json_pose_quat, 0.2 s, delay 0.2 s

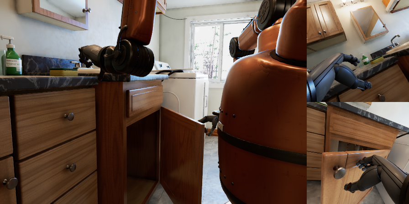R 272 -435 644, 50 45 -74, 84 -46 29, 61, tips 13 3 105, 18 76 106, 3 76 105, -10 77 102. L 559 50 928, 63 -57 -53, -65 -1 -76, 62, tips 12 -2 105, 20 -77 106, 5 -77 105, -9 -34 56. Camera 193 585 909, 31 -94 -13, -95 -31 1
{"right": {"position": [0.272, -0.435, 0.644], "rotation": [0.052, -0.776, -0.518, -0.357], "gripper": 0.061, "thumb": [0.013, 0.003, 0.105], "index": [0.018, 0.076, 0.106], "middle": [0.003, 0.076, 0.105], "ring": [-0.010, 0.077, 0.102]}, "left": {"position": [0.559, 0.050, 0.928], "rotation": [0.088, -0.529, 0.696, -0.477], "gripper": 0.062, "thumb": [0.012, -0.002, 0.105], "index": [0.020, -0.077, 0.106], "middle": [0.005, -0.077, 0.105], "ring": [-0.009, -0.034, 0.056]}}

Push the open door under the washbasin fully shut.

{"right": {"position": [0.311, -0.408, 0.645], "rotation": [0.050, -0.782, -0.505, -0.362], "ring": [-0.011, 0.078, 0.102]}, "left": {"position": [0.568, 0.043, 0.911], "rotation": [0.186, -0.450, 0.763, -0.427], "thumb": [0.013, -0.002, 0.105], "middle": [0.005, -0.076, 0.105], "ring": [-0.008, -0.034, 0.055]}}
